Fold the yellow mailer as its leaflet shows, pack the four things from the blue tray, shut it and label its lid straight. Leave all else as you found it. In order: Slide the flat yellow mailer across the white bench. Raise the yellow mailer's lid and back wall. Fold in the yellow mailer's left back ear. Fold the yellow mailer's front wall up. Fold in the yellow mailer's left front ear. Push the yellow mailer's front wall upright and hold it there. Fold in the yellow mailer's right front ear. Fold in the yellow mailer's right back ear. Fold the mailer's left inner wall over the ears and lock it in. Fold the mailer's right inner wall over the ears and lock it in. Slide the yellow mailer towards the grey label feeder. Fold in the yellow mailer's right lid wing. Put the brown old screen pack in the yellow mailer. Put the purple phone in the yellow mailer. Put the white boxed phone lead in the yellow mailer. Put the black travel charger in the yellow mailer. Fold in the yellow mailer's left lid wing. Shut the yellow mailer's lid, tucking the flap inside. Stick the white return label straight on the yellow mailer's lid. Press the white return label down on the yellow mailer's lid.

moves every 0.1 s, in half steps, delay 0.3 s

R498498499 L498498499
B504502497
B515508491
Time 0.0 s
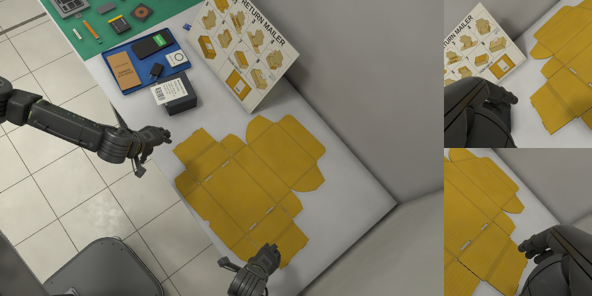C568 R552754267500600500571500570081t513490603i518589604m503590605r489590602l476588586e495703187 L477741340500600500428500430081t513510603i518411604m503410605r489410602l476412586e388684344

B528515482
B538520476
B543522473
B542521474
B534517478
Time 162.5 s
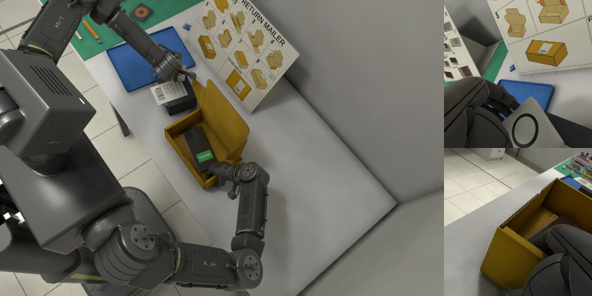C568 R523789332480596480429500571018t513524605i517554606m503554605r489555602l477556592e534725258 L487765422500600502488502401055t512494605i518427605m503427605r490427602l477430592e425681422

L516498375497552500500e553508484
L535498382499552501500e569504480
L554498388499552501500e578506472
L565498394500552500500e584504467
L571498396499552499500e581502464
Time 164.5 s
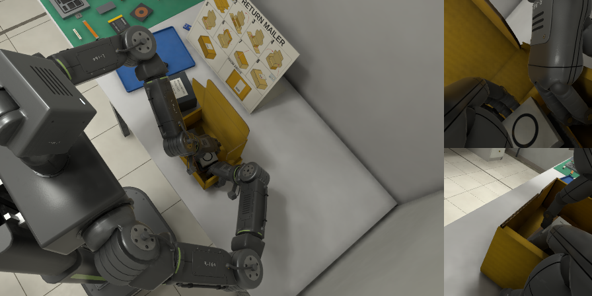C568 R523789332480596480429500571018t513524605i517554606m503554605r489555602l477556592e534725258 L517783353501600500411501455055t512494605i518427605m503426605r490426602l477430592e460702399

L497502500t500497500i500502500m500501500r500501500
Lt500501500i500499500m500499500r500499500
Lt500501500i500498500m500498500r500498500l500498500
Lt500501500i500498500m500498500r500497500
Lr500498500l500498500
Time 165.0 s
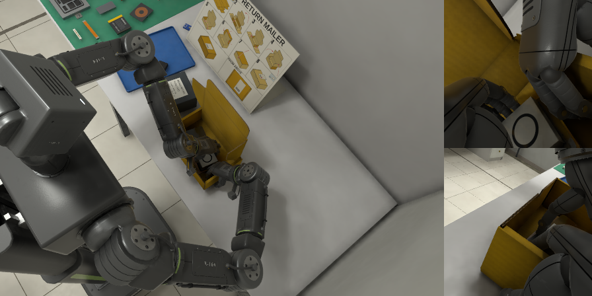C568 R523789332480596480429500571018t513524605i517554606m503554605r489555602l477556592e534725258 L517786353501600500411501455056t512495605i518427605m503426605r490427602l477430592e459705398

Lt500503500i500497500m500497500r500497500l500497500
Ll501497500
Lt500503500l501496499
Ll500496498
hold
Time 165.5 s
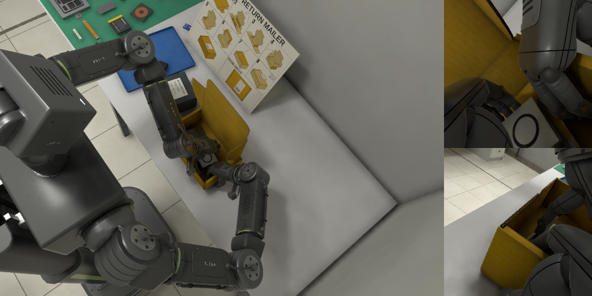C568 R523789332480596480429500571018t513524605i517554606m503554605r489555602l477556592e534725258 L517786353501600500411501454062t512498605i518423606m503423605r490423602l476425592e459705398

hold
hold
L497500500
L499500501
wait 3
L497478500
L494452500
L492418500e499448524
L483394506
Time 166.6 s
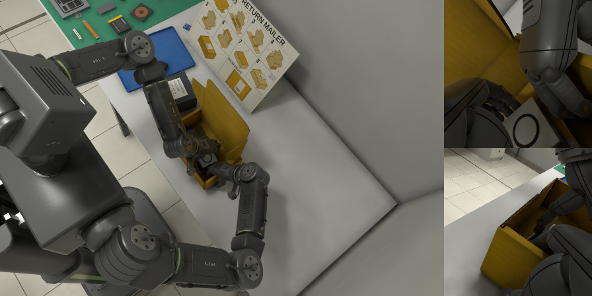C568 R523789332480596480429500571018t513524605i517554606m503554605r489555602l477556592e534725258 L517786354501600500411501454066t512500605i518422605m503422605r490422602l477424591e459705398

L463400531500504500500
L441422562500508497500t500498500i500502500m500503500r500502500l500503501e431434573
L423454590498516496500t500495500i500504500m500505500r500504500l500504501e395446585
L414476606497524492500i500504500e365452587
L408490611495530490500t500495500i500504500m500505500r500504500e341460581
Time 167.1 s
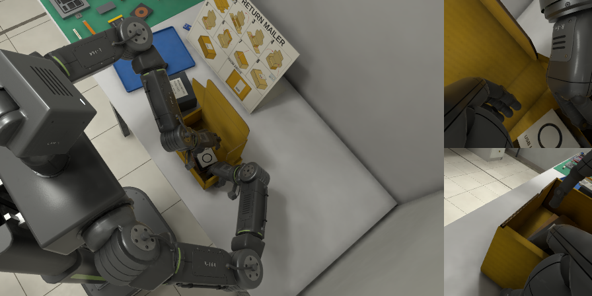C568 R523789332480596480429500571018t513524605i517554606m503554605r489555602l477556592e534725258 L514772355501600500411501455066t512500605i518422605m503422605r490422602l477424591e457696403

L407496613495532490500t500496500i500504500r500504500l499498499e319478566
L408498611495532490500t500496500i500502500m500501500l499497499e305488549
L411500614495532490500t500499500i500501500m500501500l499496499e304490529
L421500621495532490500t500498500i500501500m500501500l499497499e325486510
L434500628495532487500t500499500l500501500
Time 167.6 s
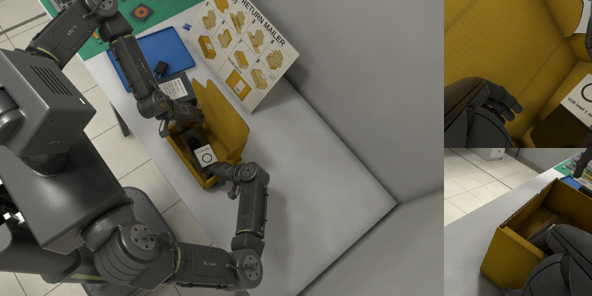C568 R523789332480596480429500571018t513524605i517554606m503554605r489555602l477556592e534725258 L499766375507600498405505469053t513494605i518428605m503429605r490427602l478430593e431687420

L451500633495532487500l499498499
L467498634495532487500
L481498622498528493500
L490498606501524496500e534444505
L490500592504520501500e535462503
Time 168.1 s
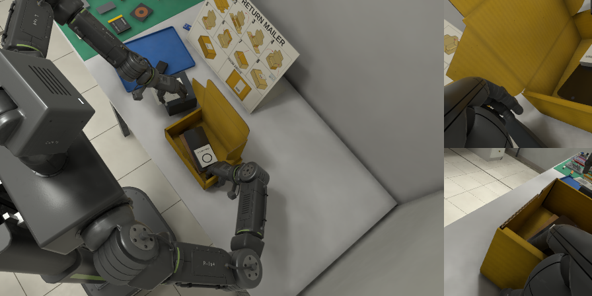C568 R523789332480596480429500571018t513524605i517554606m503554605r489555602l477556592e534725258 L484767399512599492401511491050t513491605i518429605m503430605r490429602l478432593e399684423

L481512592507522507500e520494502
Re500502503 L469530600509524511500e506528500
Re499502504 L458550606512528514500e500556500
L448564607515530514500e504576498
L447566596515530514500e514570497
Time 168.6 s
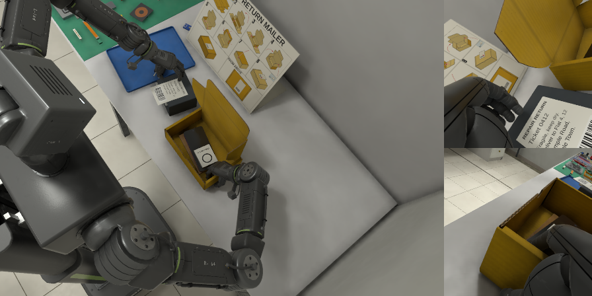C568 R523789332480596480429500571018t513524605i517554606m503554605r489555602l477556592e534725258 L482767421514599490401515508050t513491605i518429605m503430605r490429602l477431593e401675423

L454556578515528514500e524560498
L467538552512524511500e523538497
L482520527e518520498
L490508510
hold
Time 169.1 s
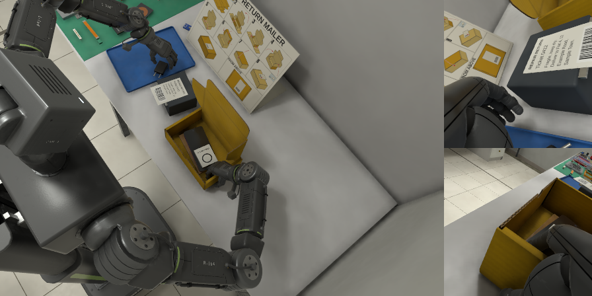C568 R523789332480596480429500571018t513524605i517554606m503554605r489555602l477556592e534725258 L473778441504600496404505529050t513491605i518429605m503430605r490429602l477431593e402687423

hold
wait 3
L501498496
hold
L503498497
hold
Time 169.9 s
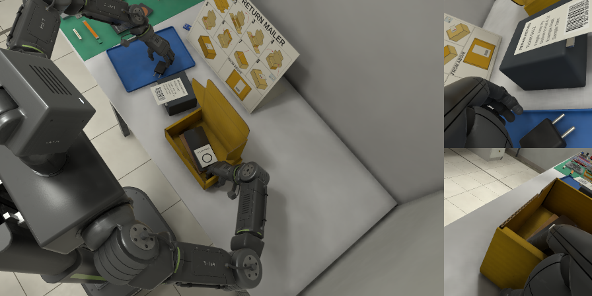C568 R523789332480596480429500571018t513524605i517554606m503554605r489555602l477556592e533725258 L471781445501600499406501535050t513491605i518429605m503430605r490429602l477431593e404689423

hold
hold
L497502497m500501500l500495499
L497520497t500497500i500501500r500501500l500498499
L497538497t500492500i500504500m500502500l500499499
L497546497t500500499i500501500m500501500
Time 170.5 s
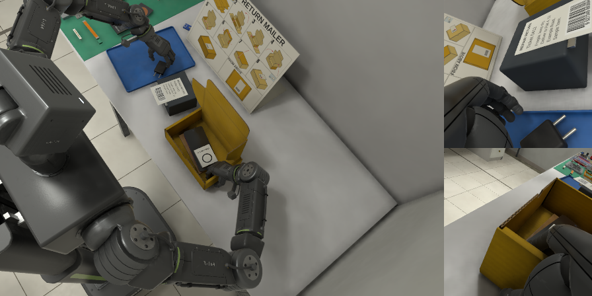C568 R523789332480596480429500571018t513524605i517554606m503554605r489555602l477556592e533725258 L471781444501600499406501535050t513491605i518429605m503430605r490429602l477431593e404689423

L497542497t500502500l499498499
L500534497t500504500m500499500l499497499
L499528499
L500518497
hold
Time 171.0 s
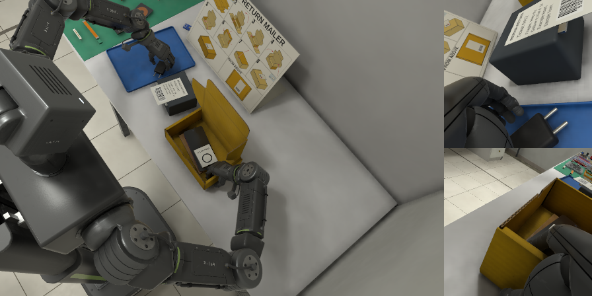C568 R523789332480596480429500571018t513524605i517554606m503554605r489555602l477556592e533725258 L471788444501600499406501535045t513489604i518431605m503431605r490430602l478431593e407694422

hold
L499500499t500497500i500503500m500503500r500503500l499496498
Lt500491500i500508500m500509500r500508500l499501498
Lt500488500i500512500m500512500r500512500l499505498
Lt500498500i500501500m500500499r500506500l499507498
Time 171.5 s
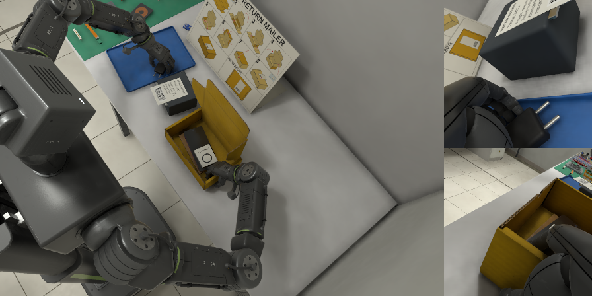C568 R523789332480596480429500571018t513524605i517554606m503554605r489555602l477556592e533725258 L471791444501600499406501535048t513491604i518431605m503430605r490430602l478431593e408697421

Lt500494499i500502499m500500499r500504500l500506499
Lt501488498i500504499m500501499r500502499
L499498499t501487498i500506499r500503499
L500488497t501487498i500506499m500503500
L500472497t500488498i500507499l500502500
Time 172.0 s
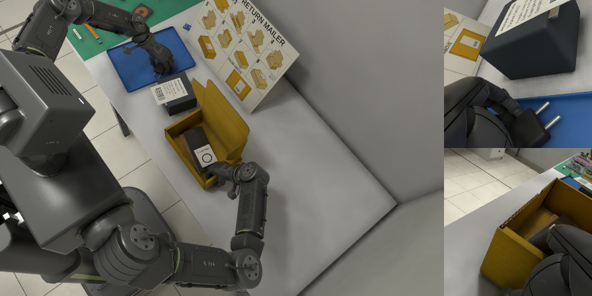C568 R523789332480596480429500571018t513524605i517554606m503554605r489555602l477556592e533725258 L471791444501600499406501535036t513486604i518438605m503437605r490439603l477439591e408697421

L500444497
L497422497
L498432496
L498456496
hold
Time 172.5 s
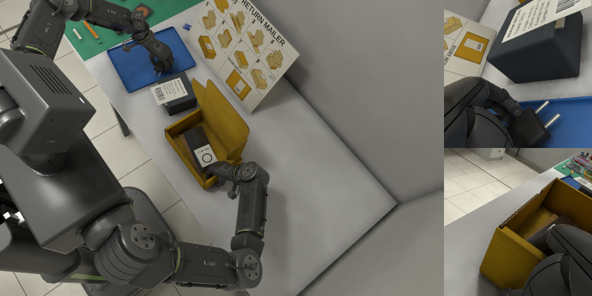C568 R523789332480596480429500571018t513524605i517554606m503554605r489555602l477556592e533725258 L471786444501600499406501535034t513484604i518438605m503438605r489439602l477441591e407694422

hold
hold
hold
L502460483494490489500
L506424464490480479500
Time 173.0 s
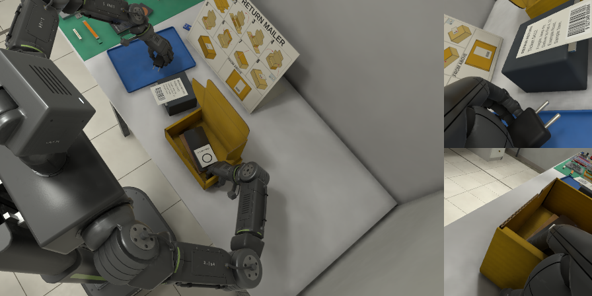C568 R523789332480596480429500571018t513524605i517554606m503554605r489555602l477556592e533725258 L471780444501600499406501535034t513484604i518438605m503438605r489439602l477441591e403688423

L514412436486472471500
L517424409484468468500
L524450388484466465500
L528472375482466467500t498488498m500503499
L530486369485466475500
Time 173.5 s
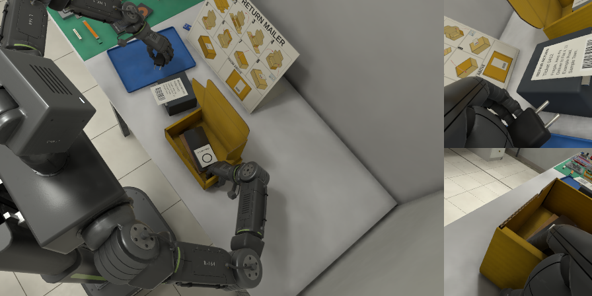C568 R523789332480596480429500571018t513524605i517554606m503554605r489555602l477556592e534725258 L472770438512599495404512525034t513484604i518438605m503438605r489439602l477441591e395684422

L530492366488464486500
L535494365494462500500e513522501
L539496366498462514500e550518511
L547498369499462524500e590514522
L556500374499462530500e631518522
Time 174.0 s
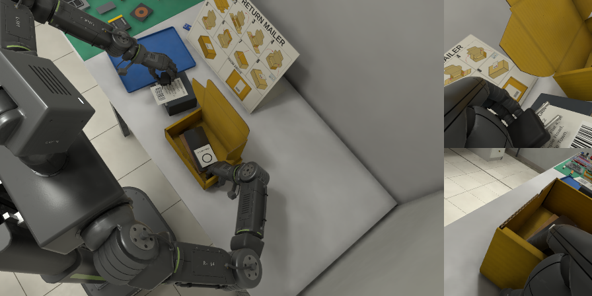C568 R523789332480596480429500571018t513524605i517554606m503554605r489555602l477556592e533725258 L479765414531595491405531500034t512485605i518438605m503438605r489439602l477441591e384687419

L569500384501460531500e666524514
L579500390502460532500e688528499
L588506396504460531500t501487498e703532478
L588518401505464530500e697536458
L576548417505474521500e657550448
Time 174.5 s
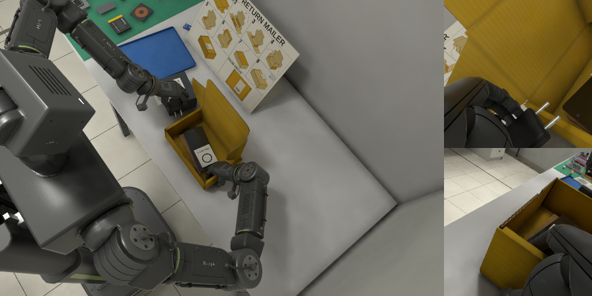C568 R523789332480596480429500571018t513524605i517554606m503554605r489555602l477556592e534725258 L491765389517599497405515473034t512485605i518438605m503438605r489439602l477441591e401691422

L558574439502484513500e613558445
L537586461
L521578478
L510560490
L503542497
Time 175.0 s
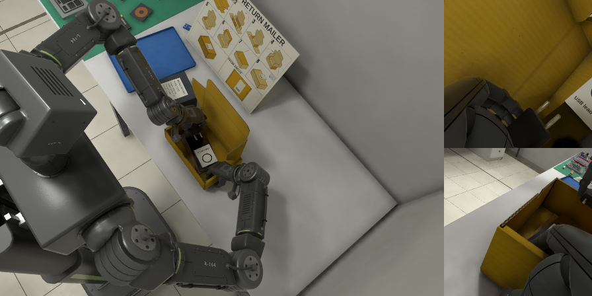C568 R523789332480596480429500571018t513524605i517554606m503554605r489555602l477556592e534725258 L505774373501600500411501455034t513485605i518438605m503438605r489439602l477441591e435699416

L500532500
L497526500
hold
Lt500491498i500505499m500502499r500502500
L499504499t500497500i500502500m500501500r500501500
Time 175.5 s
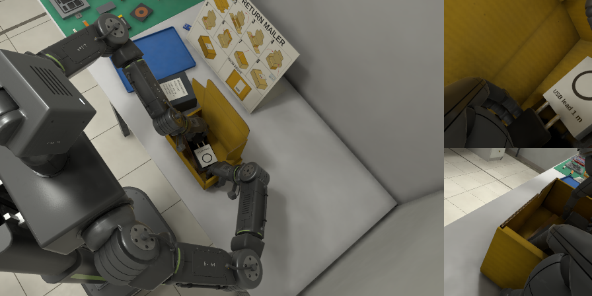C568 R523789332480596480429500571018t513524605i517554606m503554605r489555602l477556592e533725258 L508784371500600500411500454034t513485605i518438605m503438605r489439602l477441591e440707411

Lt500501500i500499500m500499500r500499500l500499500
Lt500501500i500499500l500498500
Ll500499500
Lt500501500i500499500m500499500r500499500l500498500
Lt500504500i500496500m500496500r500496500l500496500
hold
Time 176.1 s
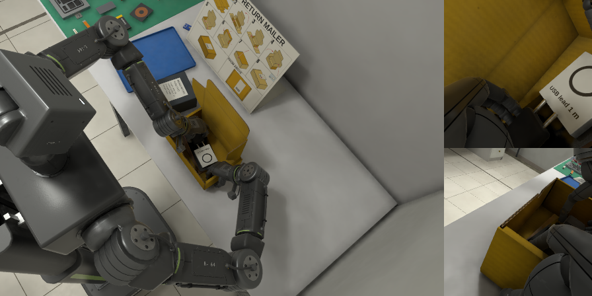C568 R523789332480596480429500571018t513524605i517554606m503554605r489555602l477556592e533725258 L508786371501600500411501454037t513486605i518437605m503437605r489438603l477440591e440708410

Lt500502500m500498500r500496500l500495500
Ll500494500
Lt500499500
hold
Lm500499500
hold
